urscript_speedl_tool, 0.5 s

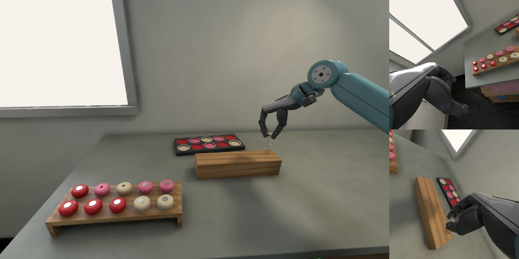R 244 257 534, 0 100 1, -65 -1 76, 7, tips 15 36 124, 24 57 125, 7 58 125. L -259 91 88, 0 100 0, 55 0 -83, 66, tips 15 -7 124, 21 -87 126, 4 -87 125. Base. Head -34 24. Camera 418, 0 41 91, 100 0 0

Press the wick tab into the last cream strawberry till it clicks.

speedl(in_tool([0.193, 0.082, -0.040, 0.00, 0.00, 0.00]), a=5) # right
rq_move(236) # right
set_thumb([0.000, 0.000, 0.000]) # right
set_index([0.000, 0.000, 0.000]) # right
set_middle([0.000, 0.000, 0.000]) # right
speedl(in_tool([0.000, 0.000, 0.000, 0.00, 0.00, 0.00]), a=5) # left
rq_move(81) # left
set_thumb([0.000, 0.000, 0.000]) # left
set_index([0.000, 0.000, 0.000]) # left
set_middle([0.000, 0.000, 0.000]) # left
set_base([0.000, 0.000, 0.000])
set_head([0.00, 0.00])
